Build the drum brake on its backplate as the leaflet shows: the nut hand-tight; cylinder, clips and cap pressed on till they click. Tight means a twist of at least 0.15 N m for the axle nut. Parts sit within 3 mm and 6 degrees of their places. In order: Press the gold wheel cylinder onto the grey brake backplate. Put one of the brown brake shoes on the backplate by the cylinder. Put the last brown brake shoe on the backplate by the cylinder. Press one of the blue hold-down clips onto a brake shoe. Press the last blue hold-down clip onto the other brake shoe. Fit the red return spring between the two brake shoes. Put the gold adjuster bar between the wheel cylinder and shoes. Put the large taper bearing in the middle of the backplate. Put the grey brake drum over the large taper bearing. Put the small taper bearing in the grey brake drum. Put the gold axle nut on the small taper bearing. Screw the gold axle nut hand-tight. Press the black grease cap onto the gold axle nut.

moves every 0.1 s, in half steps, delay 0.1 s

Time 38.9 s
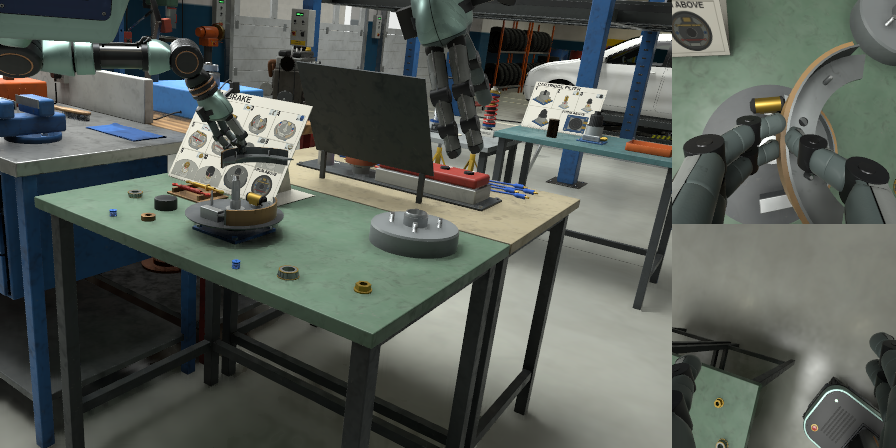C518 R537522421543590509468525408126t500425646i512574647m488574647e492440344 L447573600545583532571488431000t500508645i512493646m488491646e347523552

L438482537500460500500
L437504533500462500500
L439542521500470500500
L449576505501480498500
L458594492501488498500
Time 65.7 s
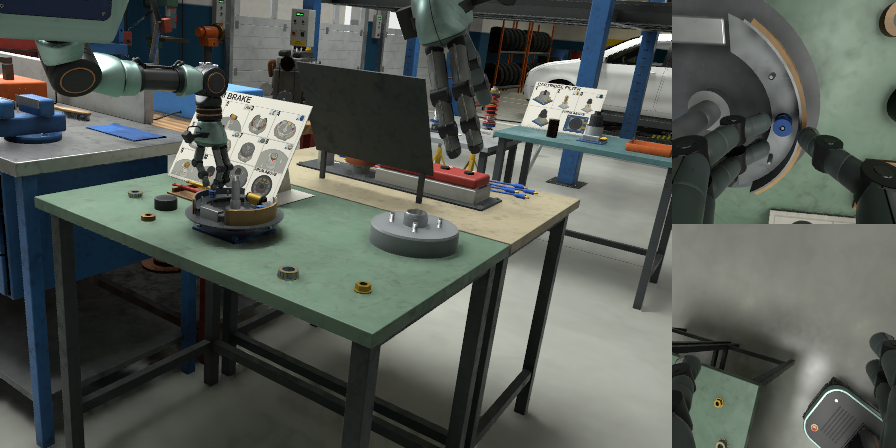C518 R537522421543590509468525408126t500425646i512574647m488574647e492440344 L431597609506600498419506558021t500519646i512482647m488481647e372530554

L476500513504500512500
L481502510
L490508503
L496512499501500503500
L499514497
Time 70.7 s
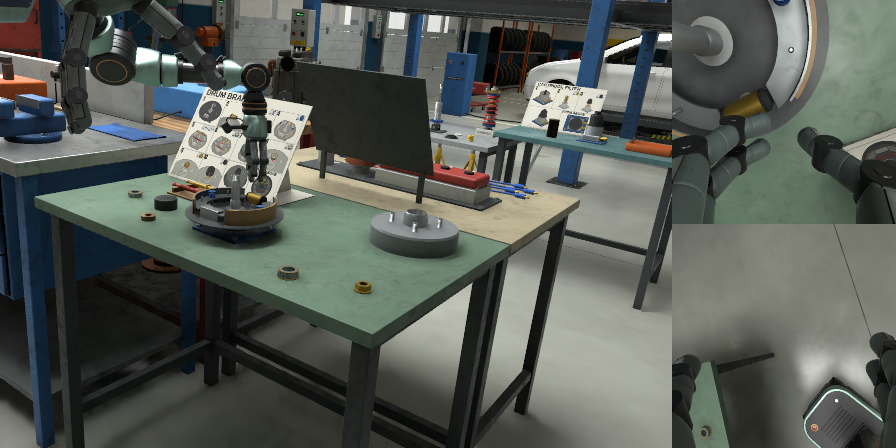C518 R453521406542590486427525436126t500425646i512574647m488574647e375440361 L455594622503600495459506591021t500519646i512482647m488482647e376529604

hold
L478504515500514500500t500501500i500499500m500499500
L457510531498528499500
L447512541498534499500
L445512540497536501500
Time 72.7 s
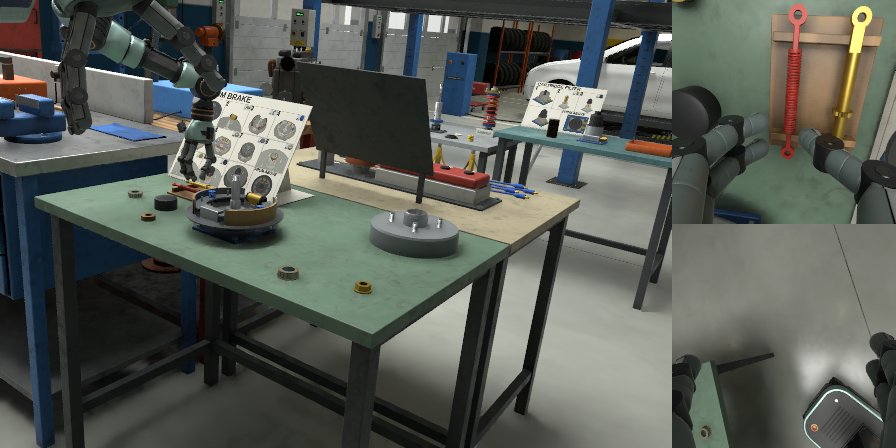C518 R453522405542590486427525436126t500425646i512574647m488574647e375440361 L413605654494599491558510581022t500520646i512481647m488481647e355513621

hold
hold
hold
L496498499
hold
hold
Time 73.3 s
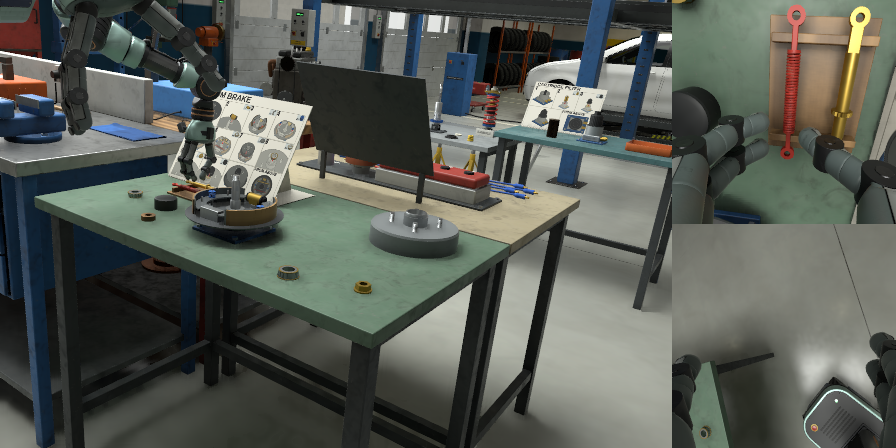C518 R453522405542590486427525436126t500425646i512574647m488574647e375440361 L413605654494599492558510580022t500520646i512481647m488481647e355513621

L499498497
hold
hold
L498512499
L499528502
L500534500
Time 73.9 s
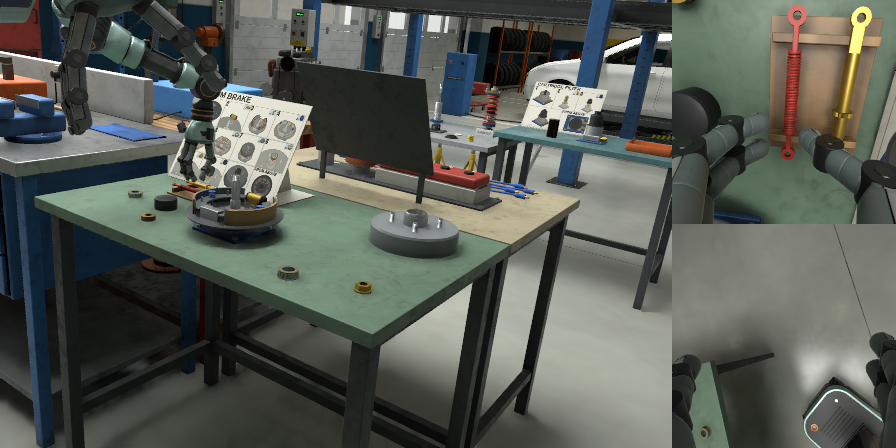C518 R453522405542590486427525436126t500425646i512574647m488574647e375440361 L413607654494599492558510581022t500520646i512481647m488481647e356514621

L500532500
L498528499
L498522499
L498512499
L498504499
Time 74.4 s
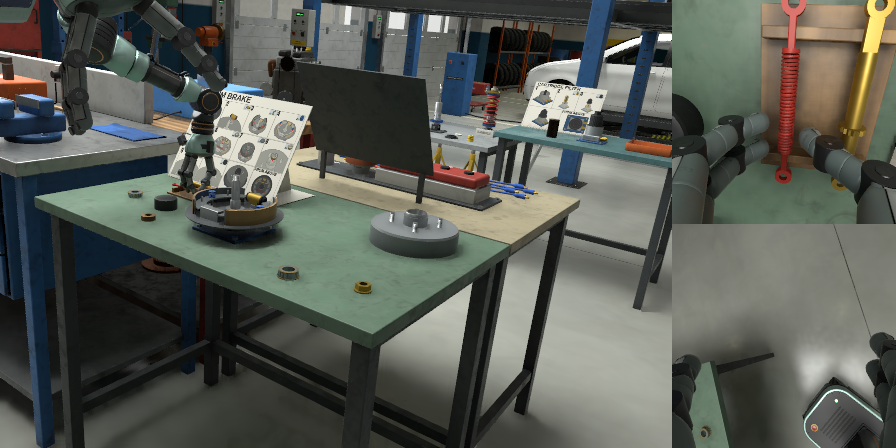C518 R453522405542590486427525436126t500425646i512574647m488574647e375440361 L413615655494599491558511581022t500520646i512481647m488481647e361520616

hold
hold
Lt500495500i500504500m500504500
Lt500494500i500505500m500505500
Li500505500m500505500
Lt500494500i500505500m500505500
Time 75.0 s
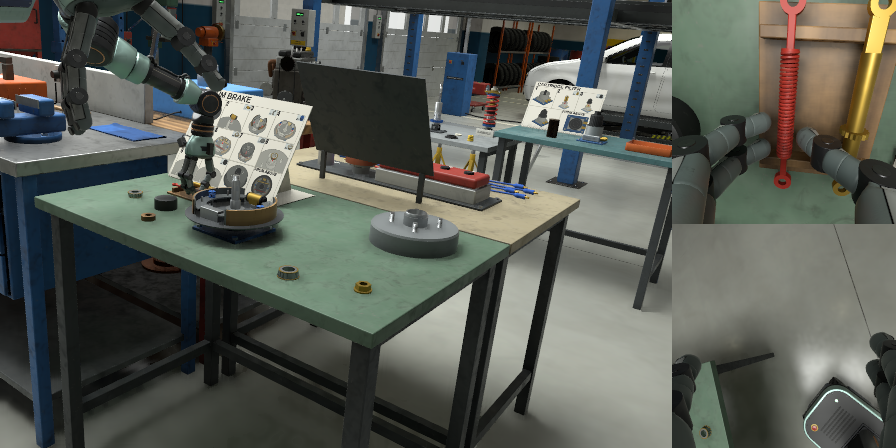C518 R453522405542590486427525436126t500425646i512574647m488574647e375440361 L413616655494599492558510581017t500517646i512483647m488483647e361521616

Lt500494500i500505500m500505500
Lt500499500i500505500m500505500
Lt500496498i500503499m500503499
Lt500490495i500507497m500507497
Lt500483492i500510495m500511495
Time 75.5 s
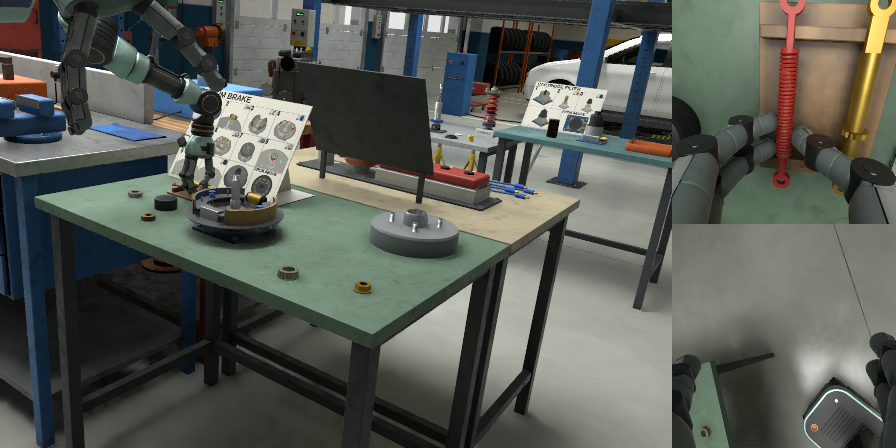C518 R453522405542590486427525436126t500425646i512574647m488574647e375440361 L413616655494599492558510581010t500514646i512487647m488487647e361521616

Lt500483492i500512495m500512495
Lt500483492m500513494
Lt500484493i500513495
hold
hold
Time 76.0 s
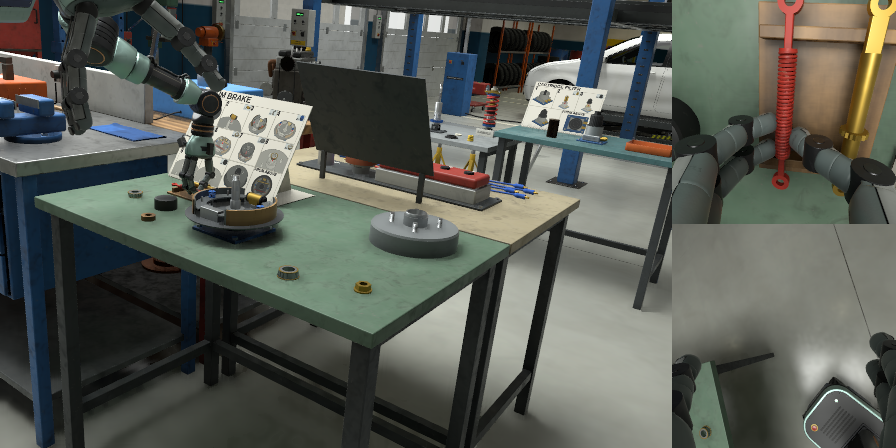C518 R453522405542590486427525436126t500425646i512574647m488574647e375440361 L413616655494599492558510581007t500512645i512487647m488488647e361521616

L501466496
L505436487
L515420465
L526422439498500499500
L536436417496500501500
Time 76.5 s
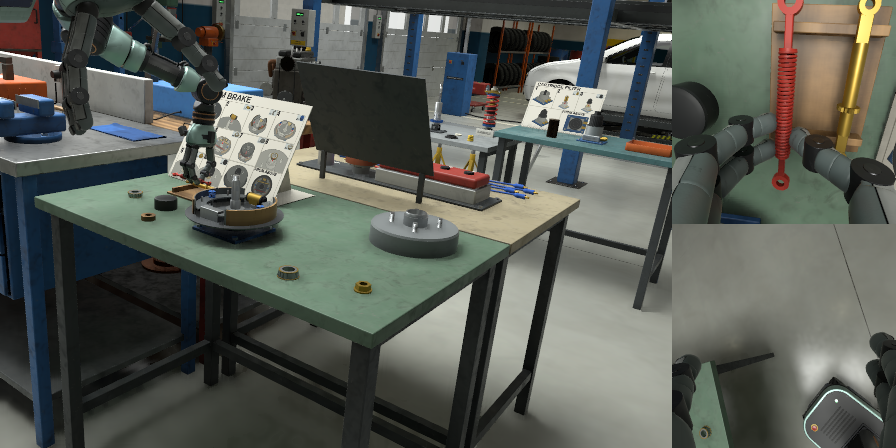C518 R453522405542590486427525436126t500425646i512574647m488574647e375440361 L415605651494600492558510581007t500512645i512487647m488488647e355514621

L542450407
L544458405
L544460407496500499500
L544460405
L543458403496500501500
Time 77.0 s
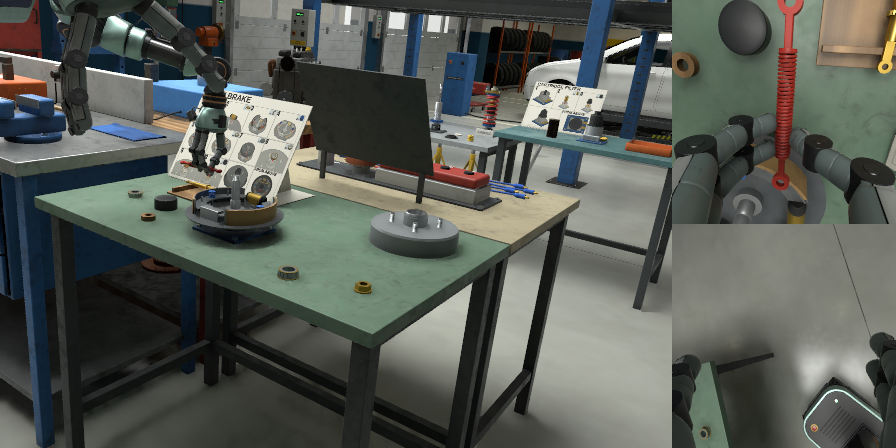C518 R453522405542590486427524436126t500425646i512574647m488574647e375440361 L426592628494599490558511580007t500512645i512487647m488488647e354512622

L542458407496500501500
L545458404
L545462404496500499500
L545470404
L543498409497500503500
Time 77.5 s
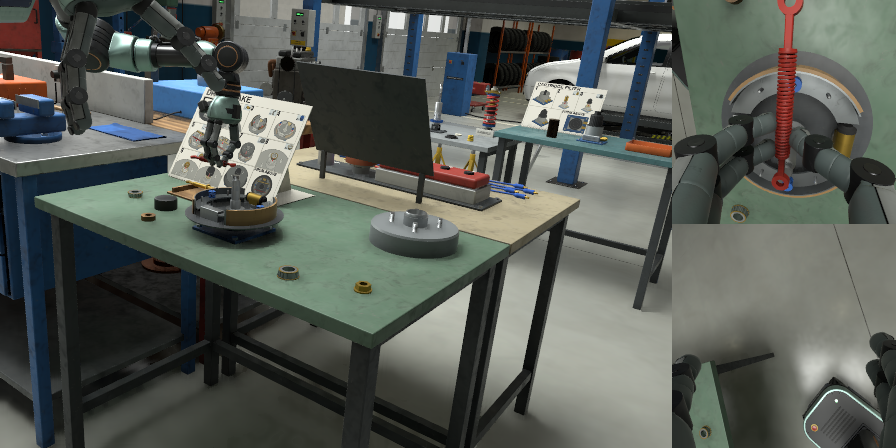C518 R453522405542590486427525436126t500425646i512574647m488574647e375440361 L438582603494599487559514580007t500512645i512487647m488488647e362526611

L538530418496500505500
L524564445495500507500
L511582476497500508500
L502576494498500506500
L497556501499500504500
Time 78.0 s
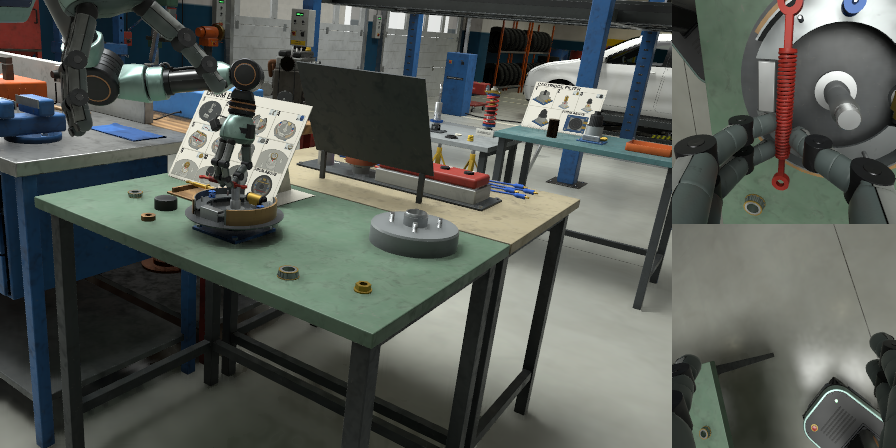C518 R453522405542590486427525436126t500425646i512574647m488574647e375440361 L447592585490598484558519580007t500512645i512487647m488488647e373539590

L497530501
L497508501
hold
hold
hold
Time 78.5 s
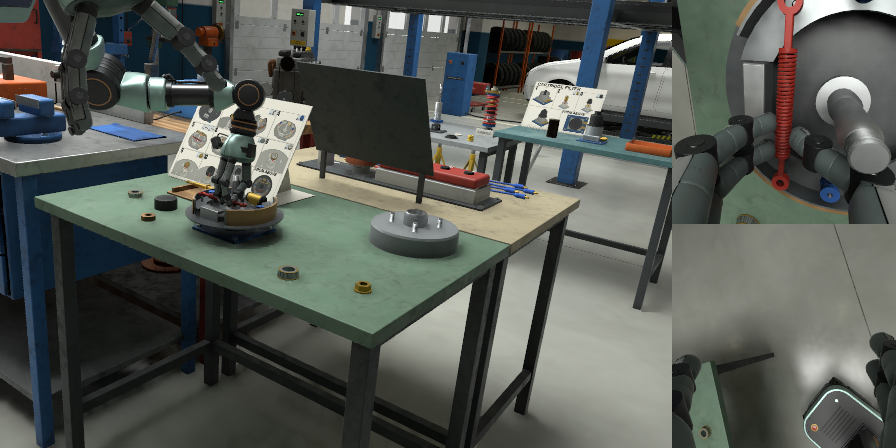C518 R453522405542590486427525436126t500425646i512574647m488574647e375440361 L446600585488598483557521579007t500512645i512487647m488488647e374541587

hold
hold
L499498504
hold
Lt500485494i500514494
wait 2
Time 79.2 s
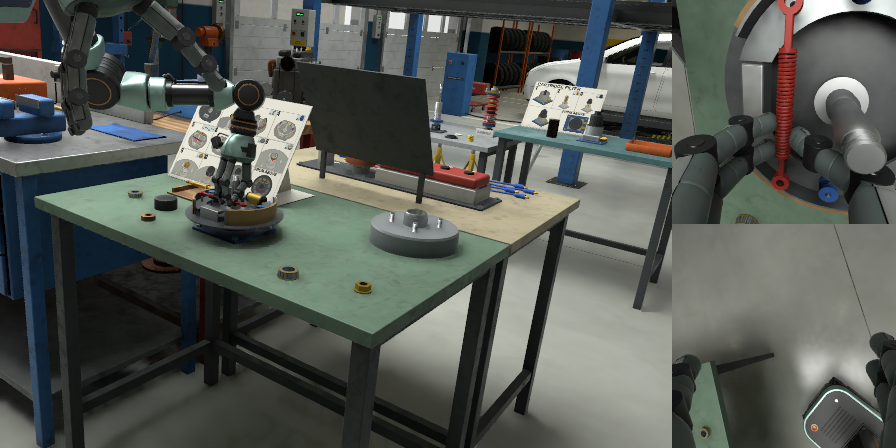C518 R453522405542590486427525436126t500425646i512574647m488574647e375440361 L447600586488598484557521579007t500512645i512487647m488488647e374541587

L497506501500502500500
L497512501499504502500
L497516501
L500512500
L497508501
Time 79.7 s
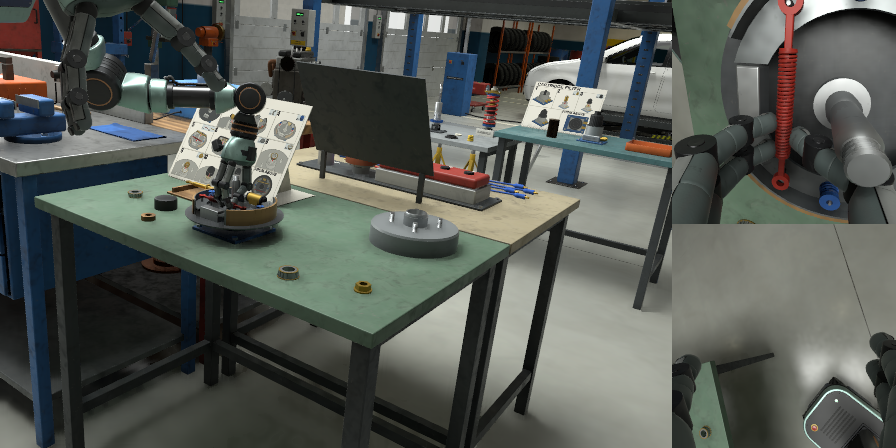C518 R453522405542590486427525436126t500425646i512574647m488574647e375440361 L447602586487598483558521578007t500512646i512487647m488488647e375541586

hold
hold
hold
Lt500488495i500510495m500509496
Lt500496499i500504499m500503499
Lt500501500i500499500m500499500
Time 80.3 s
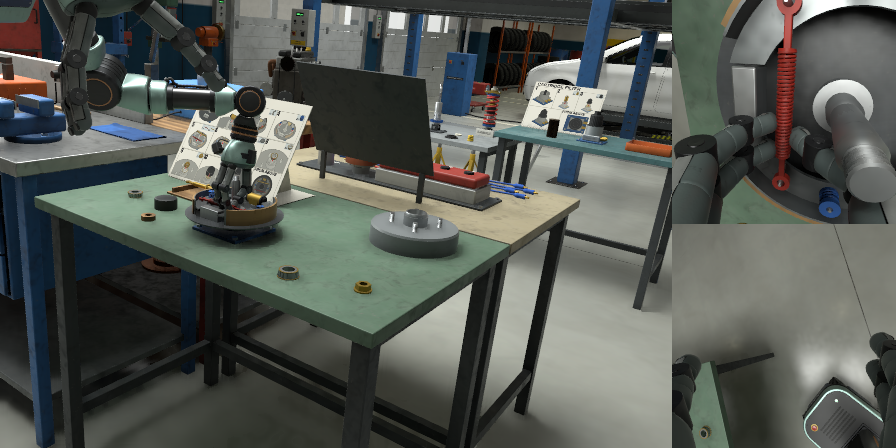C518 R453522405542590486427525436126t500425646i512574647m488574647e375440361 L446603586487598483558521578007t500512646i512487647m488488646e375541586

Lt500502500i500498500m500498500
Lt500503500i500497500m500497500
Lt500503500i500497500m500497500
Lt500503500
Li500499500m500499500
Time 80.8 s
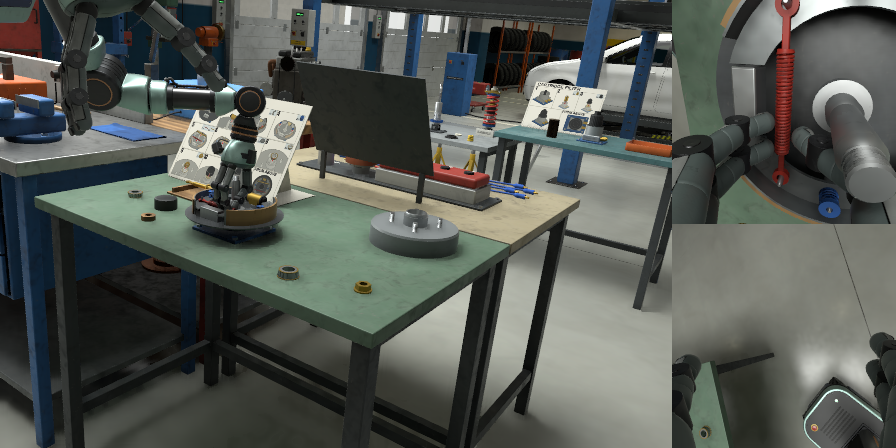C518 R453522405542590486427525436126t500425646i512574647m488574647e375440361 L446603586487598483558521578013t500515646i512485647m488485647e375541586

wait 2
L498496499
L498484499
L498472499
L497470501
L497474501
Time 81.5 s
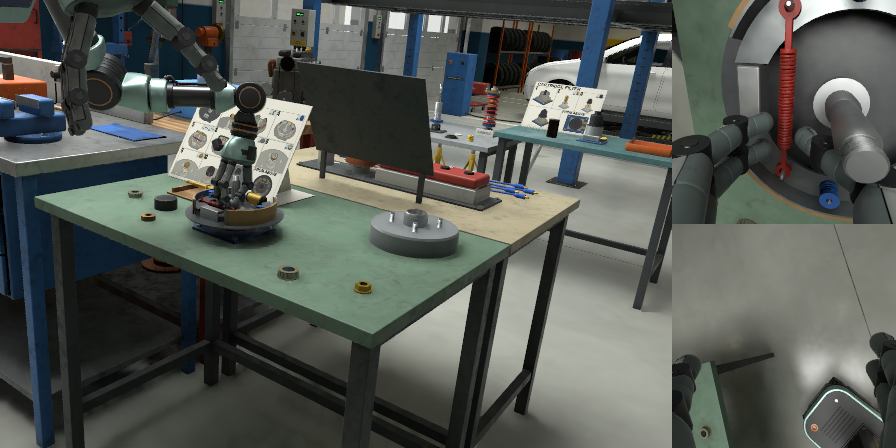C518 R453522405542590486427525436126t500425646i512574647m488574647e375440361 L447601586487598484558521578017t500517646i512483647m488483647e375541586

L497484501
hold
hold
hold
L498464499501500496500t500502500i500498500m500498500
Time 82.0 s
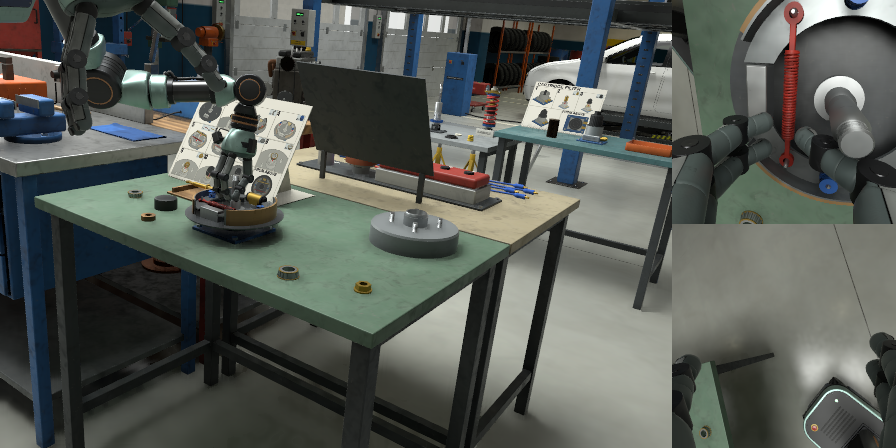C518 R453522405542590486427525436126t500425646i512574647m488574647e375440361 L446597586487598483558521578017t500517646i512483647m488483647e375540588

L498430499503500492500
L497412503503498492500
L496412505503494492500
L497432514502482494500
L498452523501470496500
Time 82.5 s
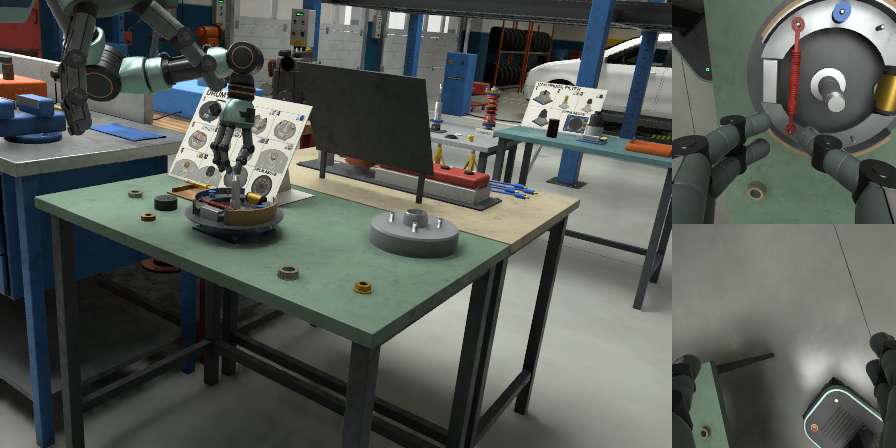C518 R453522405542590486427525436126t500425646i512574647m488574647e375440361 L447579586494599486557515581021t500519646i512482647m488482647e372537594

L498472529501464498500
L499480533501462496500
L496488535501460498500
L496492535501460498500
L496498535499462497500
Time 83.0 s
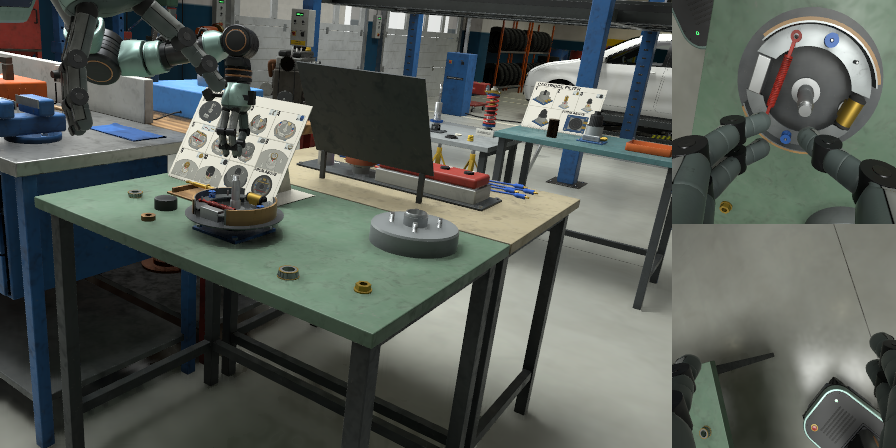C518 R453522405542590486427525436126t500425646i512574647m488574647e375440361 L447573595500599486526513596021t500519646i512482647m488481647e368530606

L494502536499462496500
L493506538501460496500
L492508540501460496500
L492512540501462496500
L492514542501462496500
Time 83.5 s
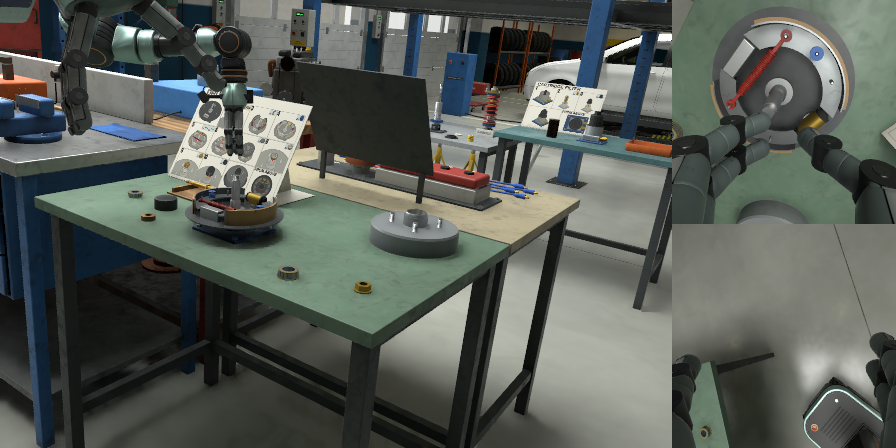C518 R453522405542590486427525436126t500425646i512574647m488574647e375440361 L446575605508599488491512599021t500519646i512482647m488481647e362521615

L492516542499462496500
L492516542499462496500
L490514541501462496500
L490512541501462496500
L490512541502460494500
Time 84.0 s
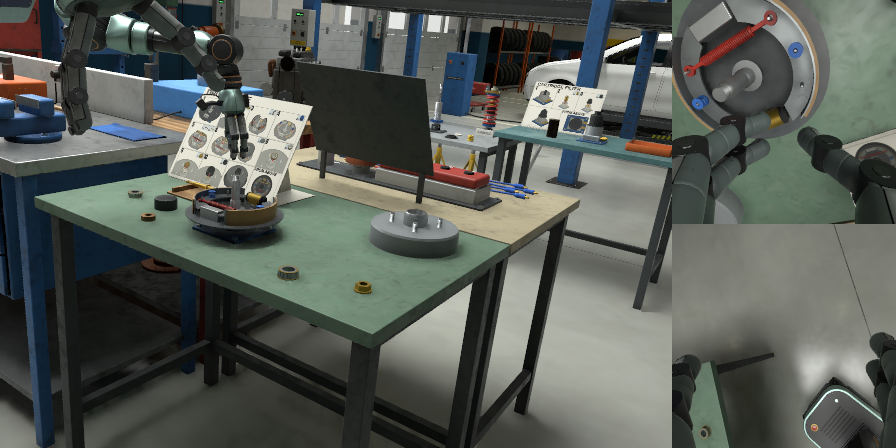C518 R453522405542590486427525436126t500425646i512574647m488574647e375440361 L444579616515599493458513590021t500519646i512482647m488481647e357513621

L490512541500460494500
L488510540499462496500
L488510540499462496500
L488510540499462496500
L486510540499460496500
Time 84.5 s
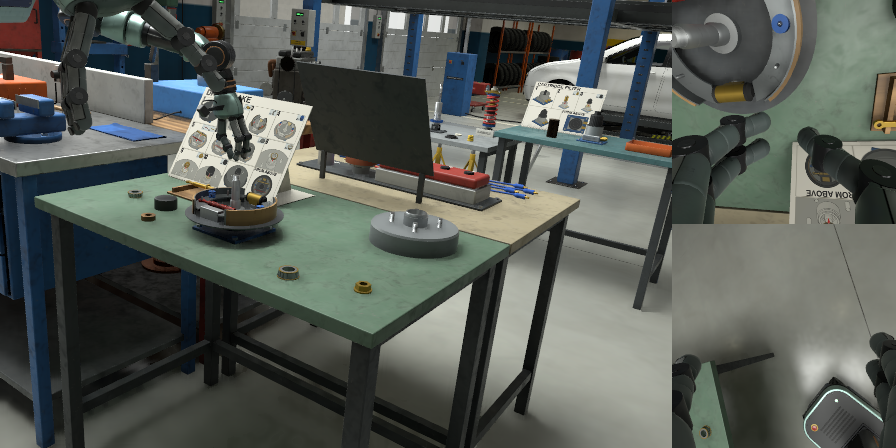C518 R453522405542590486427525436126t500425646i512574647m488574647e375440361 L442583627520598499429515569021t500519646i512482647m488481647e353505625

L486508540501462496500
L484508539502462494500
L483510541500462494500
L481512540500462494500
L480512539500462494500
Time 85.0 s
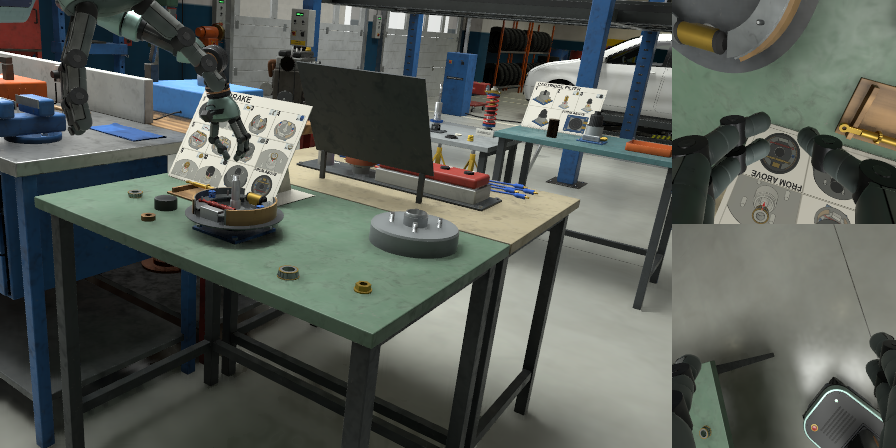C518 R453522405542590486427525436126t500425646i512574647m488574647e375440361 L439586637523597507412518543021t500519646i512482647m488481647e351499628

L479512541500462494500
L477514541501462492500
L475514540501462492500
L474514537499462491500
L474516537499462491500
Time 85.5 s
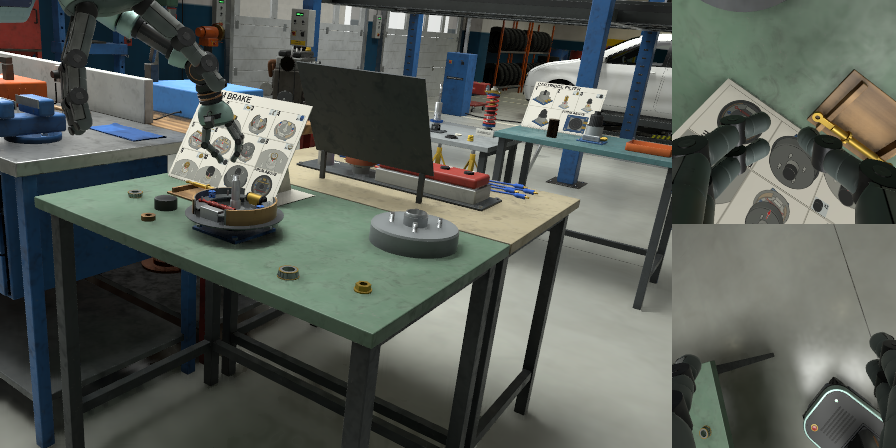C518 R453522405542590486427525436126t500425646i512574647m488574647e375440361 L433590649526595516403525506021t500519646i512482647m488481647e350494630

L473518535499462491500
L471518534499462491500
L470518532500462489500
L468520529498462489500
L466520528498462489500
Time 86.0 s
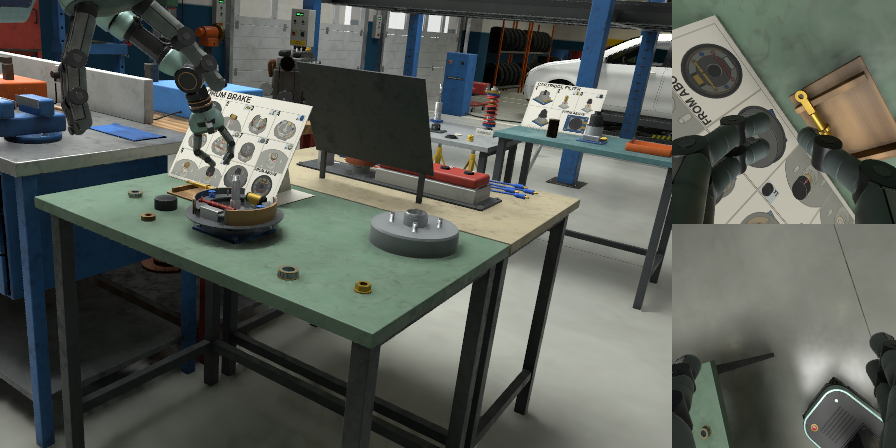C518 R453522405542590486427525436126t500425646i512574647m488574647e375440361 L426595659527593524410533473021t500519646i512482647m488481647e348494630

L466520528498462489500
L465520528498462489500
L465522528498464489500
L463522527498464489500
L463522525498464487500
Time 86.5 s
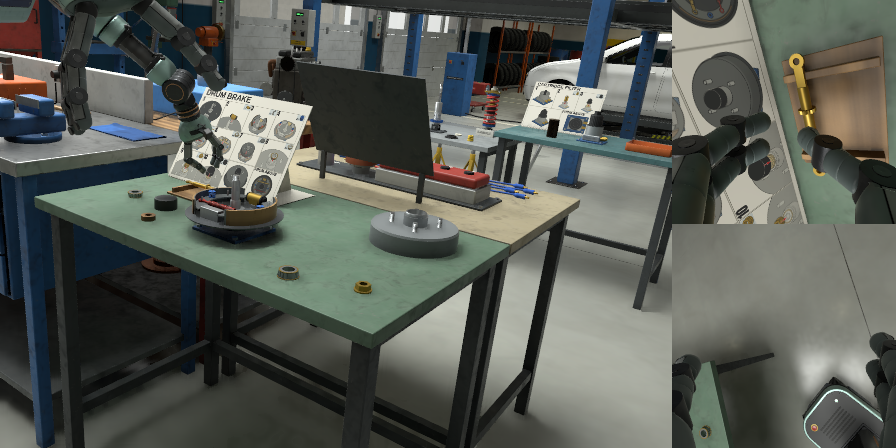C518 R453522405542590486427525436126t500425646i512574647m488574647e375440361 L417602667527591531428541444021t500519646i512482647m488481647e344496628

L464520523500466487500
L467516520500470489500
L479508512500480494500
L490502503
hold
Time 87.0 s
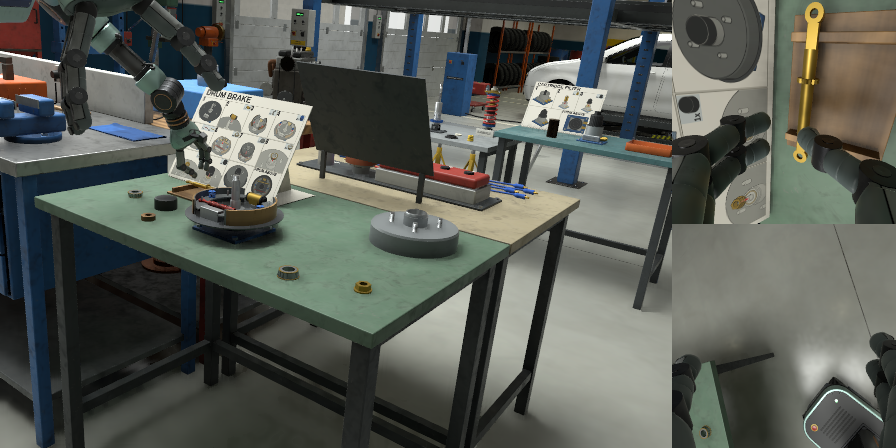C518 R453522405542590486427525436126t500425646i512574647m488574647e375440361 L410606672527589537448546428021t500519646i512482647m488481647e341500626

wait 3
L499498497
hold
hold
L499496497
hold
hold
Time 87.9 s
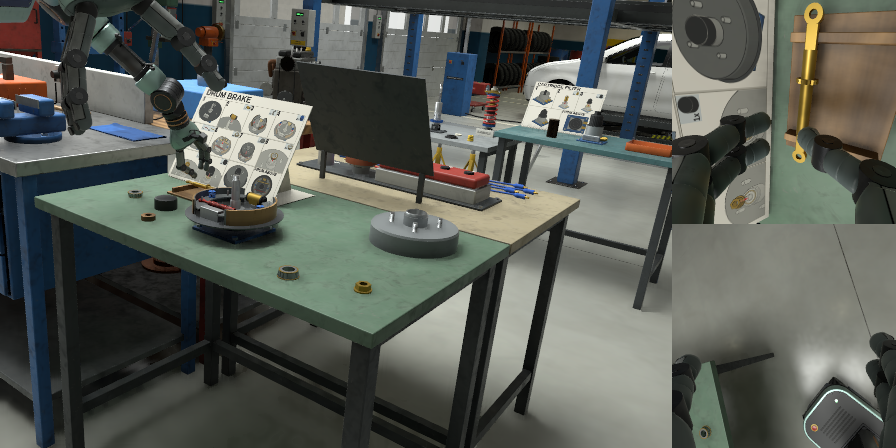C518 R453522405542590486427525436126t500425646i512574647m488574647e375440361 L410606671527589537448546428021t500519646i512482647m488481647e341500626

L497520501
L498542499
L497548497
L499538497
L498522499500502500500
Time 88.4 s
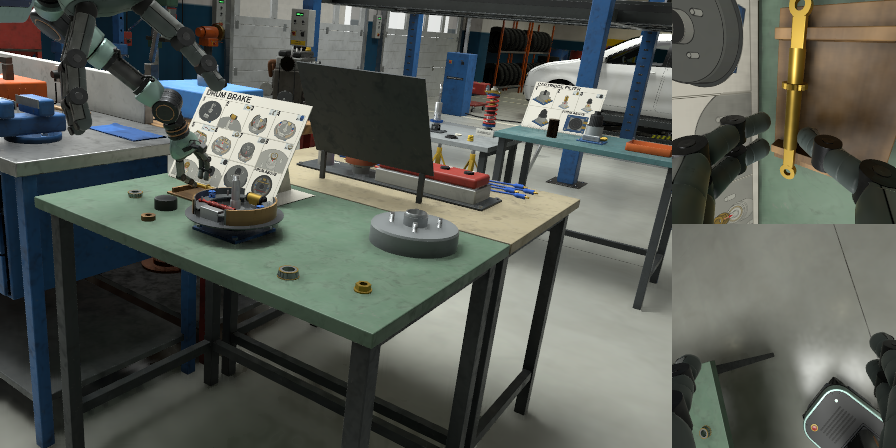C518 R453522405542590486427525436126t500425646i512574647m488574647e375440361 L410614671527589537448546428021t500519646i512482647m488481647e340510621

hold
L496500501500500500500t500502500
hold
L498500499t500496500i500505500m500505500
L498500499i500506500
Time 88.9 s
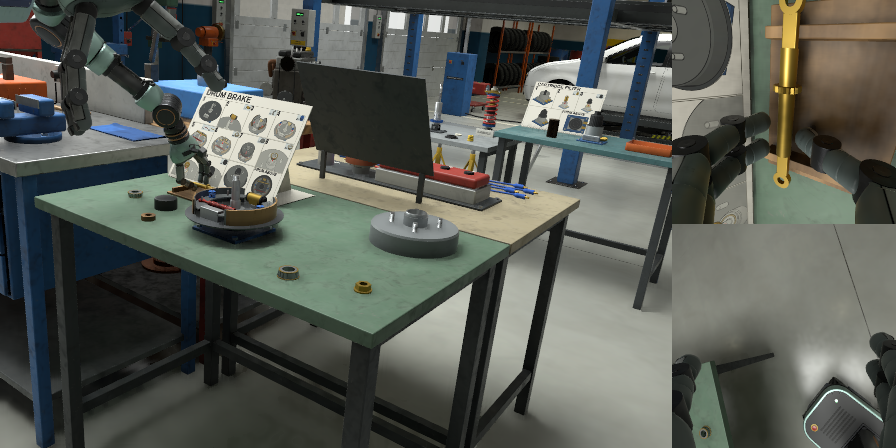C518 R453522405542590486427525436126t500425646i512574647m488574647e375440361 L410616671527589537448545428019t500518645i512482647m488481647e341513619

Lm500505500
Lt500496500i500506499m500506499
Lt500495500i500506499m500506500
Lt500501500i500501499m500502500
Lt500495497i500505498m500504498
Lt500488494i500509496m500508496
Lt500483492i500513495m500511495
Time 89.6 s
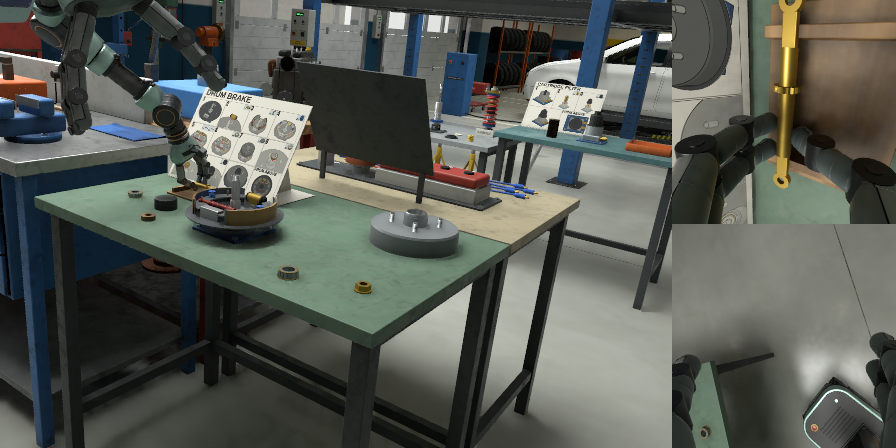C518 R453522405542590486427525436126t500425646i512574647m488574647e375440361 L410616671527589537448545428009t500514646i512487647m488488647e341513619

hold
Lm500511495
hold
hold
L502472494
L508446484
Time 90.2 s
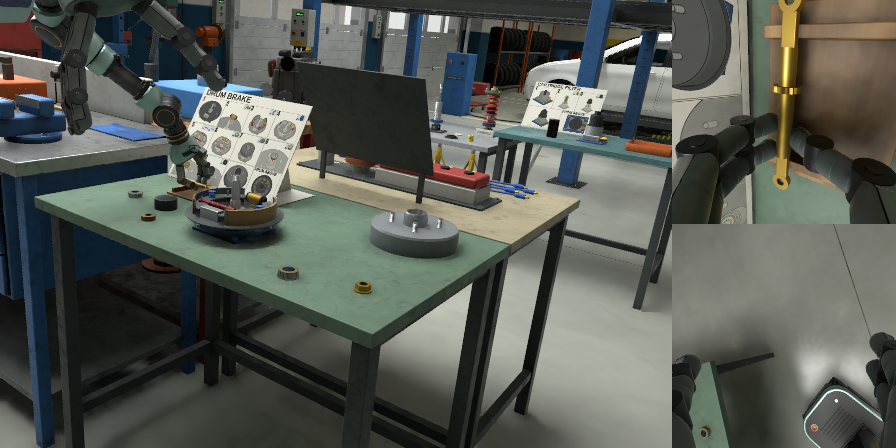C518 R453522405542590486427525436126t500425646i512574647m488574647e375440361 L410616671527589537448545428006t500512645i512489646m488489646e341513619

L524442456
L541452427
L550460414501500498500
L550466414
L551468412501500498500
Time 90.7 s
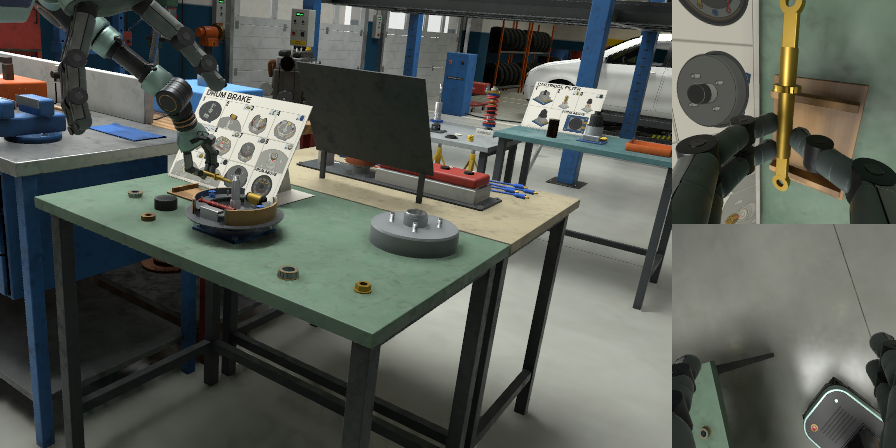C518 R453522405542590486427525436126t500425646i512574647m488574647e375440361 L420603656527589537448546428006t500512645i512489647m488489646e341503625

L551468410
L552468413
L552468414503500499500
L553468411
L551468410
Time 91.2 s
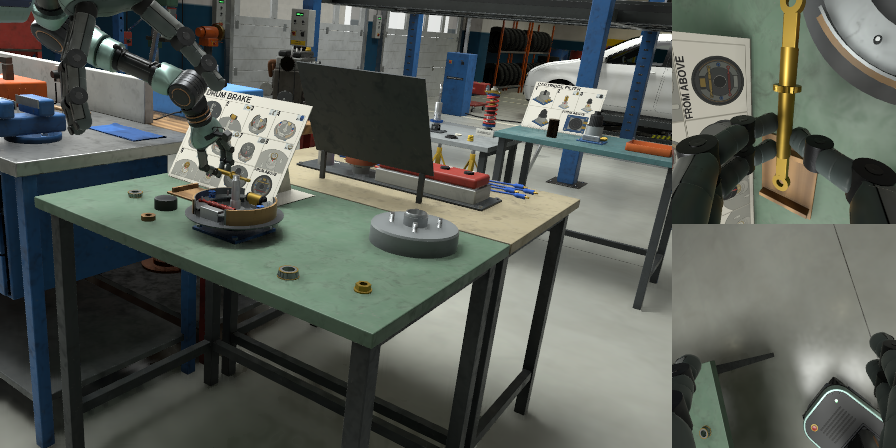C518 R453522405542590486427525436126t500425646i512574647m488574647e375440361 L434595633528588539448548429006t500512645i512489647m488489646e342516618

L553470411
L550478414501500498500
L543508426
L532536446
L516546467
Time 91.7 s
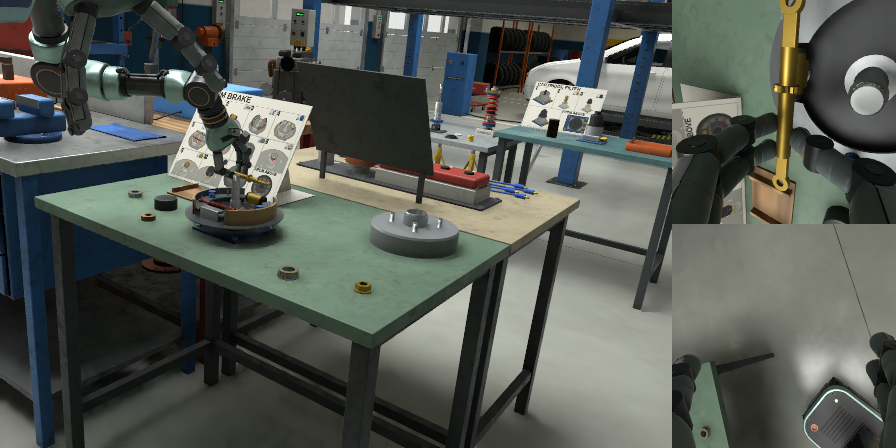C518 R453522405542590486427525436126t500425646i512574647m488574647e375440361 L447593612528588539449548429006t500512645i512489647m488489646e350537596

L505540487
L498524499
hold
hold
hold
